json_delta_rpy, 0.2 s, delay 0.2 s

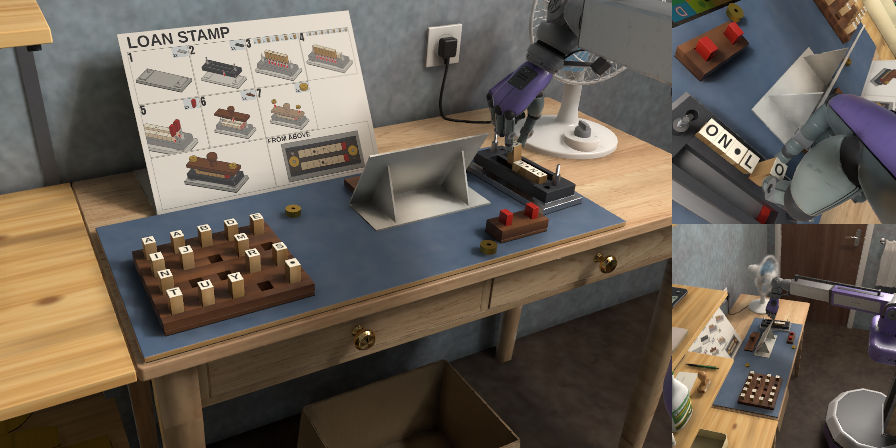R 748 -97 91, 16 -16 -98, -12 98 -18, 0, tips 16 33 122, 17 61 122, 7 32 70, -8 29 64, -17 31 56. Base. Camera -160 612 566, 80 -33 -50, -38 -93 1

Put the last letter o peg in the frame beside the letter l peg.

{"arm": {"position": {"x": 0.0, "y": 1.6, "z": -2.7}, "rotation": {"roll": -0.7, "pitch": -0.2, "yaw": -0.3}}}
